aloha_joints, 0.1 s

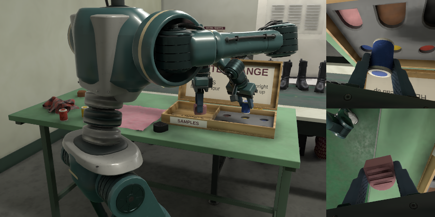R joints 93 19 -102 115 -92 80 -47, 340 -19 151, 1 -1 -100, 59 80 0, 41. L joints 91 -3 -117 65 -116 61 -87, 613 -26 112, 57 9 -81, -17 98 -1, 34. Torso joints 428. Base. Camera -402 -781 493, 57 76 -31, 80 -60 0
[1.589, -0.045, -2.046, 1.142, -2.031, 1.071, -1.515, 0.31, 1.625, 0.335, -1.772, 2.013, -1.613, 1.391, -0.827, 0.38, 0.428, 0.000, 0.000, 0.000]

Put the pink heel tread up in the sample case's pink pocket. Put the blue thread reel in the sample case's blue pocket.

[1.593, -0.042, -2.046, 1.151, -2.034, 1.073, -1.508, 0.18, 1.627, 0.334, -1.771, 2.019, -1.614, 1.392, -0.821, 0.28, 0.428, 0.038, -0.021, 0.004]
